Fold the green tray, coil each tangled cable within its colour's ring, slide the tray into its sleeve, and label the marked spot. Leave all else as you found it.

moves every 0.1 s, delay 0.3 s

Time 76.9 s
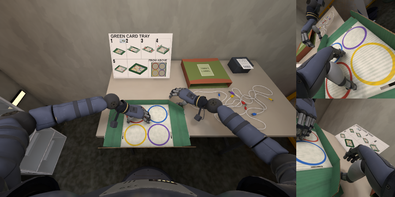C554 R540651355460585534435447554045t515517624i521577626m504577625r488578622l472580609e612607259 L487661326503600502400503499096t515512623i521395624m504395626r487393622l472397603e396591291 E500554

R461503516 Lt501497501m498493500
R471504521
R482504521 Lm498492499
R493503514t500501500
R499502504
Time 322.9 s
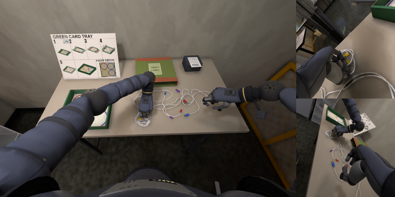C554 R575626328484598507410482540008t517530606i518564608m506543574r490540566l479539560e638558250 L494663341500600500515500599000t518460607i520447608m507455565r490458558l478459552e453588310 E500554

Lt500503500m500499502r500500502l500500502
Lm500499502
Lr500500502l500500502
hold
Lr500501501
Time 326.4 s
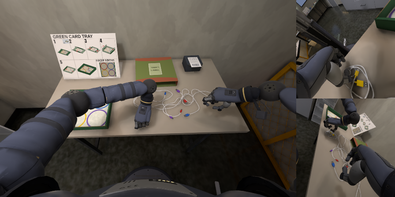C554 R575626328484598507410482540008t517530606i518564608m506543574r490540566l479539560e638558250 L490658323500600500532500595014t517474606i517433608m507457574r490460566l479461560e437589310 E500554

L499509499
hold
hold
hold
Lt500496500i500503500
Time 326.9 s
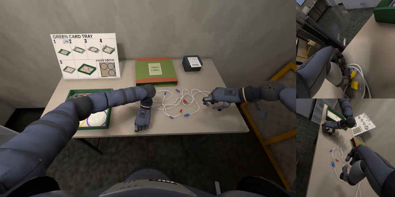C554 R575626328484598507410482540008t517530606i518564608m506543574r490540566l479539560e637558250 L490666323500600500532500595014t517474606i517433608m507457574r490460566l479461560e438593308 E500554

Lt500495500i500505500
hold
L499502499i501505500
Lt500496499i501505500
Lt500499499i501505500
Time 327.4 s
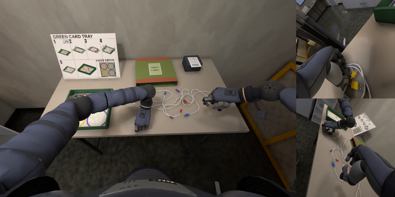C554 R575626328484598507410482540008t517530606i518564608m506543574r490540566l479539560e637558250 L490666323500600500532500595011t517473607i518436608m507457574r490460566l479461560e438593308 E500554

Lt500501499i500505500
L499502499t500501500i500505501
Li500504500
Li501505500
Li501505500
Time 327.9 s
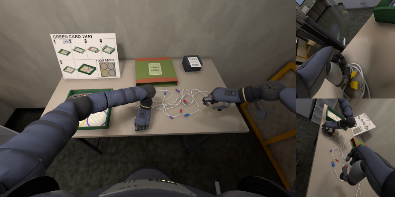C554 R575626328484598507410482540008t517530606i518564608m506543574r490540566l479539560e637558250 L489666323500600500532500595007t517472606i519443608m507457574r490460566l479461560e438593308 E500554

Li501504500
Li500504499
Lt500497499i500502499l500500499
Lt500494498i500503498m500500497r500500497l500500498
Ll501500497
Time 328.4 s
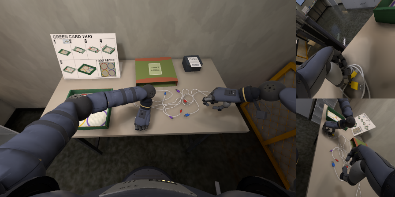C554 R575626328484598507410482540008t517530606i518564608m506543574r490540566l479539560e637558250 L489666322500600500532500595004t518473607i520449608m507457574r490460566l479461560e438593308 E500554

Lt500495499i501503498m500500497r500500497
Li501504498m500500497r500500497l501499497
Lt500497499m500500497r500500497
Lt500497499m500500497r500500497l500500498
Li500505497m500500497r500499497l500500498
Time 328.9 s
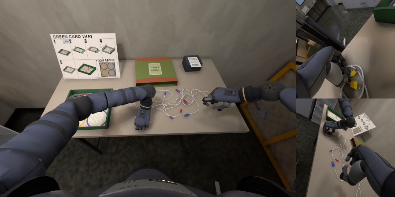C554 R575626328484598507410482540008t517530606i518564608m506543574r490540566l479539560e637558250 L489666323500600500532500595000t518468606i520451607m507457571r490460563l479461557e438593308 E500554

L499500500m500500497
L499494500t500497498i501506497m500499498l500499499
L499486502500499500500r500499499l500499499
L499476504500498500500t500498498i501505497l500499499
L498470506500497500500m500500501r500499500l500499500
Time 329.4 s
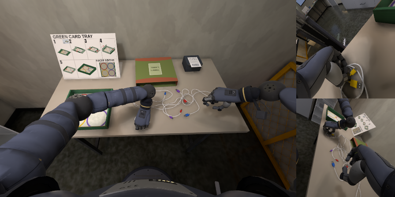C554 R575626328484598507410482540008t517530606i518564608m506543574r490540566l479539560e637558250 L489666323500600500532500595000t518466607i519450608m507457566r490459559l479460553e438593308 E500554

L497466507500495500500m500500502r500500501l500500501e489480509
L495465508500494500500r500500502e488473512
L493465508500494500500l501501502e487475510
L493467508500493500500m500500501e487476508
L493471507500493500500e487477506
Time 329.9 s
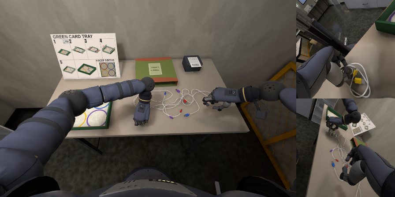C554 R575626328484598507410482540008t517530606i518564608m506543574r490540566l479539560e637558250 L489654325500600500527500596000t518466607i519450608m507456566r490458558l478459553e434587311 E500554

L494478506500494500500e491483504
L496488503
hold
hold
hold
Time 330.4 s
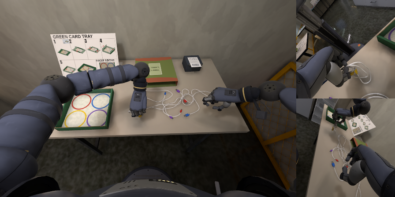C554 R575626328484598507410482540008t517530606i518564608m506543574r490540566l479539560e638558250 L485637329500600501515499599000t518466607i519450608m507456567r490459560l479460555e427575315 E500554

hold
hold
L500501500
hold
hold
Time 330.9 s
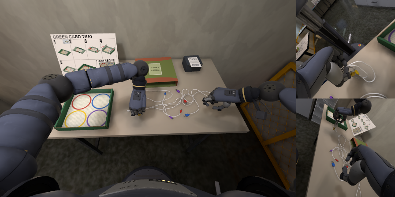C554 R575626328484598507410482540008t517530606i518564608m506543574r490540566l479539560e637558250 L485637329500600500515500599000t518466607i519450608m507456567r490459560l479460555e427575315 E500554

hold
hold
L498498500500499500500
L488487502500494500500
L475476506500489500500
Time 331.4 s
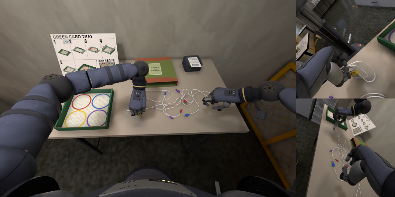C554 R575626328484598507410482540008t517530606i518564608m506543574r490540566l479539560e637558250 L485637329500600500515500599000t518466607i519450608m507456567r490459560l479460555e427575315 E500554

L461472508500483500500
L451475508500478500500
L445483507500475500500e447488478
L442492506499474500500e449491473
L441496504499474500500e452493469
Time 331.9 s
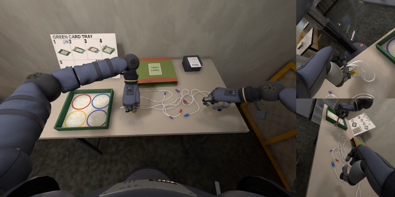C554 R575626328484598507410482540008t517530606i518564608m506543574r490540566l479539560e637558250 L473628332500600501496499600000t518466607i519450608m507456567r490459560l479460555e410570310 E500554

L441498503500474500500e456494466
L440498503500474500500e460494464
L440499503500474500500e465493464
L440499502500473500500
L441499501500472501500
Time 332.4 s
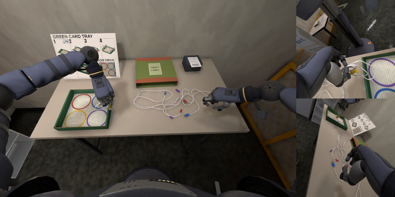C554 R575626328484598507410482540008t517530606i518564608m506543574r490540566l479539560e638558250 L442624335500600500450500587000t518466607i519450608m507456567r490459560l479460555e385566294 E500554

L441499500500471501500
L440500499500470500500
L440503498500468500500
L442506498500467500500
L449506499501470500500e488491474
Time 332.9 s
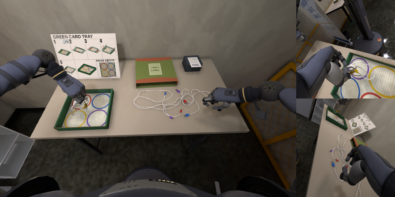C554 R575626328484598507410482540008t517530606i518564608m506543574r490540566l479539560e638558250 L410623335500600500414500550000t518466607i519450608m507456567r490459560l479460555e371563275 E500554

L458506499501475501500
L476503500500485501500
L492501500
hold
hold
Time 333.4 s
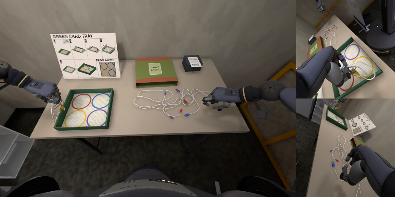C554 R575625328484598507410482540008t517530606i518564608m506543574r490540566l479539560e638558250 L383626335500600500400500500000t518466607i519450608m507456567r490459560l479460555e366559263 E500554

hold
hold
hold
hold
hold
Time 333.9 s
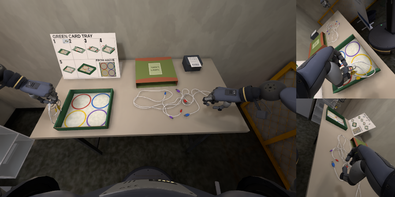C554 R575625328484598507410482540008t517530606i518564608m506543574r490540566l479539560e638558250 L382626335500600500400500498000t518466607i519450608m507456567r490459560l479460555e366559263 E500554

hold
hold
L509496506
L516494514
L517499523
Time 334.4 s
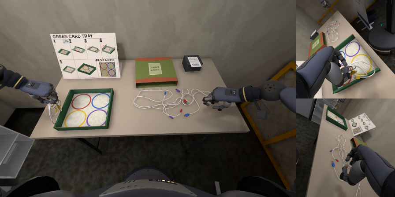C554 R575625328484598507410482540008t517530606i518564608m506543574r490540566l479539560e638558250 L382626335500600500400500498000t518466607i519450608m507456567r490459560l479460555e366559263 E500554

L513508528500499500500
L509520525
L505530516
L504535506
L506536497
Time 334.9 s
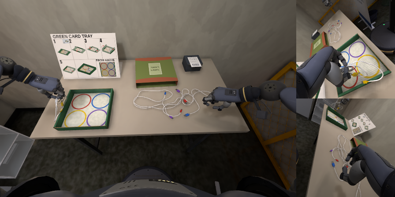C554 R575625328484598507410482540008t517530606i518564608m506543574r490540566l479539560e637558250 L389627345500600500400500498000t518466607i519450608m507456567r490459560l479460555e370563274 E500554

L510533489501500500500
L515529483e496505489
L516528480e495502488
L517528480
L516529481t500498499
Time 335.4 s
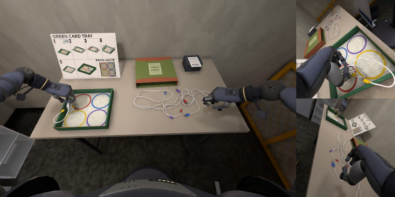C554 R575625328484598507410482540008t517530606i518564608m506543574r490540566l479539560e638558250 L393645345500600500400500498000t518466607i519450608m507456567r490459560l479460555e373570275 E500554

L515528482
L511525487
L507520493
L503511498
hold
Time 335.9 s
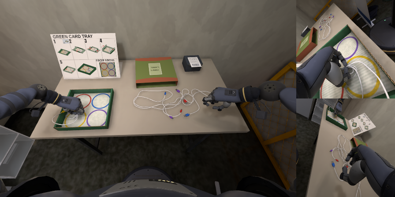C554 R575626328484598507410482540008t517530606i518564608m506543574r490540566l479539560e638558250 L401659336500600500400500498000t518466607i519450608m507456567r490459560l479460555e372573271 E500554

L500500500
hold
hold
hold
hold
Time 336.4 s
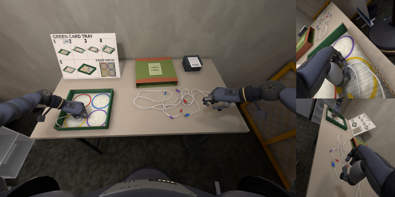C554 R575625328484598507410482540008t517530606i518564608m506543574r490540566l479539560e638558250 L403664334500600500400500498000t518466607i519450608m507456567r490459560l479460555e372575271 E500554

hold
hold
hold
hold
L505500500
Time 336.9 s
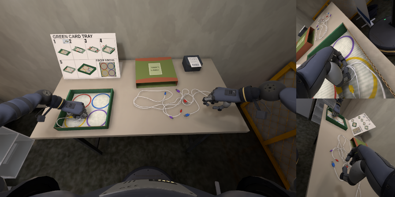C554 R575625328484598507410482540008t517530606i518564608m506543574r490540566l479539560e638558250 L403664334500600500400500498000t518466607i519450608m507456567r490459560l479460555e372575271 E500554

L511500500
L516501499
L517501498
L515500493500499500500
L510500488500498500500
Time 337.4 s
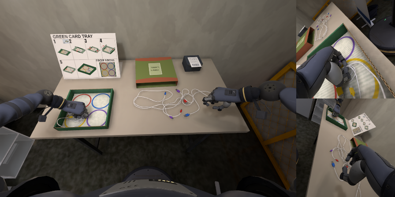C554 R575625328484598507410482540008t517530606i518564608m506543574r490540566l479539560e638558250 L405664334500600500400500498000t518466607i519450608m507456567r490459560l479460555e373575271 E500554

L505500483500496500500
L501499482500495499500
L498499484500494499500
L496499488500494500500
L497500493
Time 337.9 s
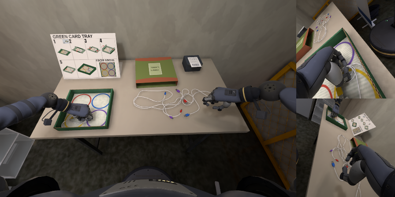C554 R575625328484598507410482540008t517530606i518564608m506543574r490540566l479539560e638558250 L411665329500600500400500495000t518466607i519450608m507456567r490459560l479460555e371574268 E500554

hold
hold
hold
hold
hold
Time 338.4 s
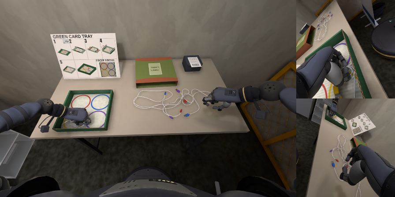C554 R575625328484598507410482540008t517530606i518564608m506543574r490540566l479539560e638558250 L410665324500600500401500487000t517466607i519450608m507456567r490459560l479460555e368572262 E500554

hold
L502500505500501500500
L505499511500502500500
L507499516500503500500
L507500518500504500500e509505519
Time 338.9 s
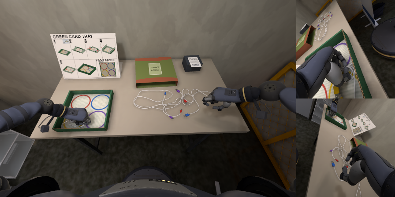C554 R575625328484598507410482540008t517530606i518564608m506543574r490540566l479539560e638558250 L410665324500600500401500487000t517466607i519450608m507456567r490459560l479460555e368572263 E500554

L507500519500504500500
L507499519500503500500
L506501518500503500500
L506501518500503500500
L505501517
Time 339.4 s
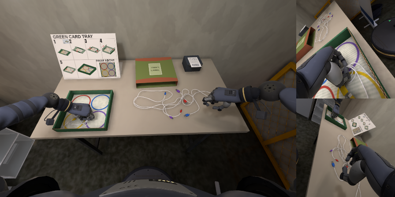C554 R575626328484598507410482540008t517530606i518564608m506543574r490540566l479539560e638558250 L413665332500600500400500493000t518466607i519450608m507456567r490459560l479460555e372575270 E500554

L504501514500501500500
L502501507
hold
L500500500
hold
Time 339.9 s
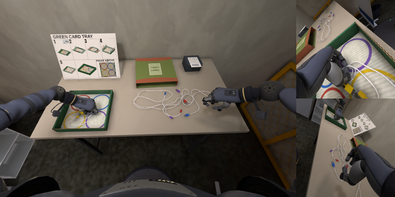C554 R575626328484598507410482540008t517530606i518564608m506543574r490540566l479539560e638558250 L416665341500600500400500497000t518466607i519450608m507456567r490459560l479460555e377578278 E500554

Lm500500501
Lt500501499i500499498m499500502r500501502l500500501
Lt500505500i499490500m499499503l500501502
L499500500t500507500i498484500m499499504l500502503
Lt499507501i498485500m500500502r500500502
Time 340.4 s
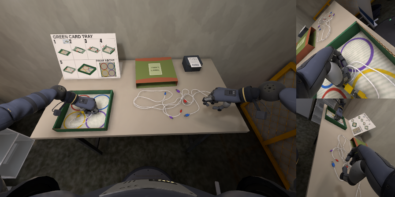C554 R575626328484598507410482540008t517530606i518564608m506543574r490540566l479539560e638558250 L417665342500600500400500497000t518466607i519450608m507456568r490459561l479460555e378579278 E500554

Lt500503500m500500502l500500502
Lt500501500m500500502r500500502
Lr499500502
Ll500500501
Lm500501501r500500502
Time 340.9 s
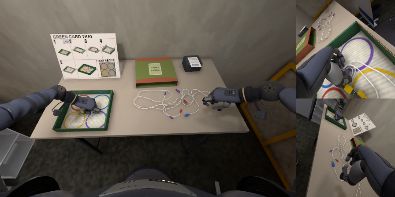C554 R575626328484598507410482540008t517530606i518564608m506543574r490540566l479539560e638558250 L416665342500600500400500497014t517474607i517433607m506456572r491459563l479462558e378579278 E500554

hold
hold
L500489500t500495499i501505500
L499479499500495500500
L491474495500479501500t500496500i500505500
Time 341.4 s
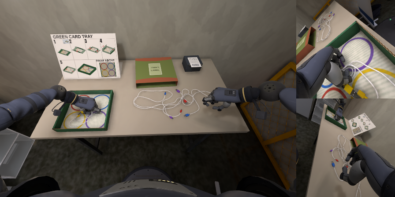C554 R575626328484598507410482540008t517530606i518564608m506543574r490540566l479539560e638558250 L417665342500600500400500497014t518474607i517432607m506456574r490460566l478461559e378579278 E500554

L482477490500462500500i500503500
L477483487501455500500t500499500e475472459
L477491487501456500500t500501500i500501500e481472464
L481496490500462499500t500500499i500503499m500500499r500500499l501499499
L485498492500469499500t500499500i500501500m500500501r499500500l501500500
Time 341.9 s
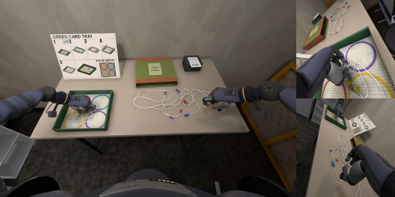C554 R575626328484598507410482540008t517530606i518564608m506543574r490540566l479539560e638558250 L410655339499600500412499453006t518468606i518438608m506457574r490460566l478461559e368568264 E500554

L488498494500476500500t500498499i500502499m500499500r500500499
L490498494500480500500t500499500i500499500m500500501r500500501
L491499494500481499500
L491500495500482500500t500500501
L491501495499483500500
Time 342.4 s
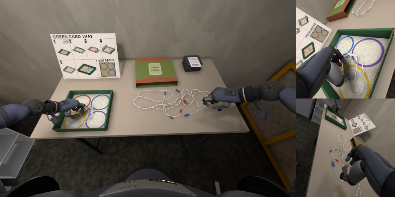C554 R575626328484598507410482540008t517530606i518564608m506543574r490540566l479539560e637558250 L402653335499600500445500416004t517468606i518439607m506456574r490460566l479461559e364561255 E500554

L491500496500483500500
L491500495500484500500
L493499496500486500500
L495499498500491500500
hold
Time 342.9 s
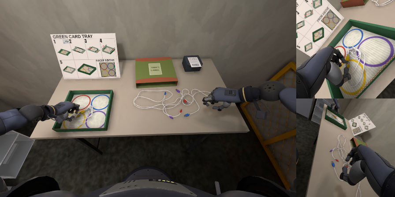C554 R575626328484598507410482540008t517530606i518564608m506543574r490540566l479539560e638558250 L398653331500600500477500403005t517468607i518438607m506457574r490460567l479461560e362559249 E500554

hold
hold
L498501499500493500500
L497501498500486500500
L495500498500477500500
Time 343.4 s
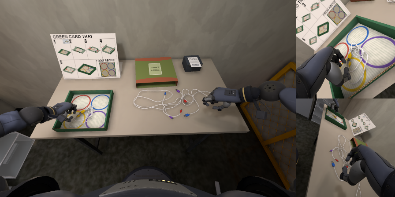C554 R575626328484598507410482540008t517530606i518564608m506543574r490540566l479539560e638558250 L396653331500600500485500401005t517468607i518438607m506457574r490460567l479461560e362558249 E500554

L493500498500469500500
L492501498500461500500
L491502497500455500500
L490504496500452500500
L490508496500452500500e509521524
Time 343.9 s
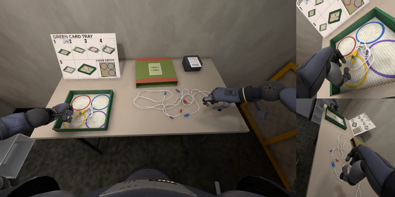C554 R575626328484598507410482540008t517530606i518564608m506543574r490540566l479539560e638558250 L394653330500600500523500403005t517468607i518438607m506457574r490460567l479461560e363560249 E500554

L493516496500461500500e511522525
L495522498499472501500e511522521
L497517498499485501500e507514512
hold
hold
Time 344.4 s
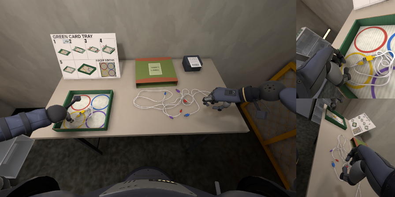C554 R575626328484598507410482540008t517530606i518564608m506543574r490540566l479539560e638558250 L389658328500600501585500448005t517468607i518438607m506457574r490460567l479461560e366569258 E500554

L501500500
L501502500
L500507500
L500511500
L500512500
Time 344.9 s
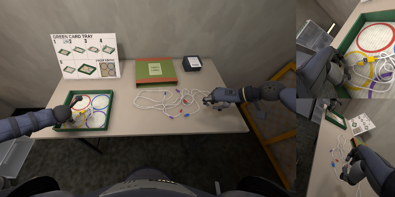C554 R575626328484598507410482540008t517530606i518564608m506543574r490540566l479539560e638558250 L389661328500600500589501455005t517468607i518438607m506457574r490460567l479461560e368573261 E500554

L500510500
L500506500
hold
Li500500501
hold
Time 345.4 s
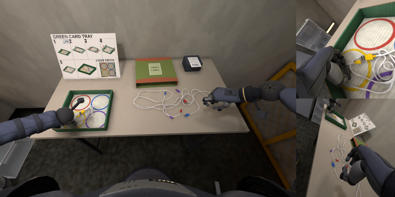C554 R575626328484598507410482540008t517530606i518564608m506543574r490540566l479539560e638558250 L389666328500600500589501455005t517467606i518438607m506457574r490460567l479461560e369575262 E500554

Lt500496500i500503501
Lt500495500i500504501
Li500505500
Li500505500
Li500505500
Lt500499500i500504500
Lt500498500i500504500
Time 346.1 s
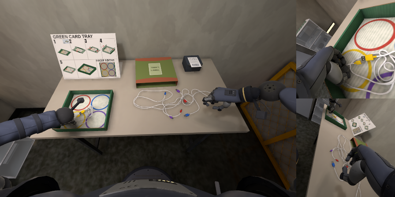C554 R575626328484598507410482540008t517530606i518564608m506543574r490540566l479539560e638558250 L388666328499600501589501455000t517463606i518441608m506457574r490460567l479461560e369575262 E500554

Lt500497500i500504500
Lt500496500
Lt500496500i501505500
Lt500495499
Lt500495499i501505499
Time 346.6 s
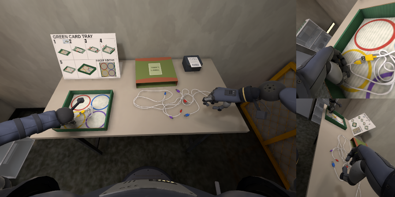C554 R575626328484598507410482540008t517530606i518564608m506543574r490540566l479539560e637558250 L388666328499600501589501455000t517461607i519445608m506457574r490460567l479461560e369575262 E500554

Lt500498498i500502498r500500499
Lt500496497i500505497m500500498r500500497l500499498
Lt500495497i501505497m500500497l500500497
Lm500500497r500500497l501500497
Lm500500497r500500497l501500497
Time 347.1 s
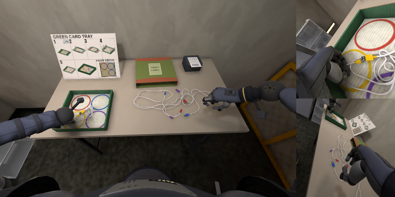C554 R575626328484598507410482540008t517530606i518564608m506543574r490540566l479539560e637558250 L388665328499600501589501455000t518459607i519446609m506457574r490460566l479461560e369575262 E500554

Lm500500497r500500497
Lm500500497r500500497l500500498
L502501499m500500497r500500497l500499498
L502493500499504499500m500500497
L503485503500511499500r500499498l500499499
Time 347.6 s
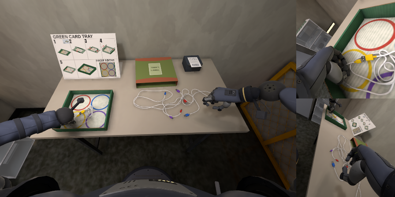C554 R575626328484598507410482540008t517530606i518564608m506543574r490540566l479539560e638558250 L388666328499600501589501455000t518459607i519446608m506457570r490460562l479461555e369575262 E500554

L505483511500528500500m500499498l500499499
L507487518500545500500
L508493520500551500500r499499499
L507496519500549500500
L507498516501542500500
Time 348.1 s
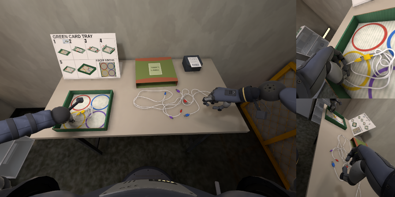C554 R575626328484598507410482540008t517530606i518564608m506543574r490540566l479539560e638558250 L390661330500600500579500438000t518459607i519446608m506456566r490459558l479460553e367571259 E500554

L507498513501536499500
L506499509500530499500
L505498507500525500500e500491507
L505499505500521500500
L505499505501518500500
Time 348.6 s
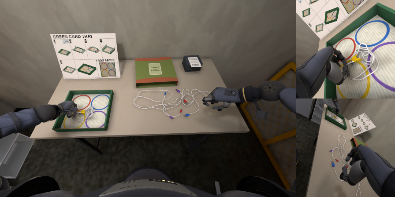C554 R575626328484598507410482540008t517530606i518564608m506543574r490540566l479539560e638558250 L394659339500600500508500400000t518459607i519446608m506456565r490458558l479459552e365565256 E500554

L505500503500515500500
L504500502500513500500
L504500502500512500500
L504500503500512500500
L504500503500513500500
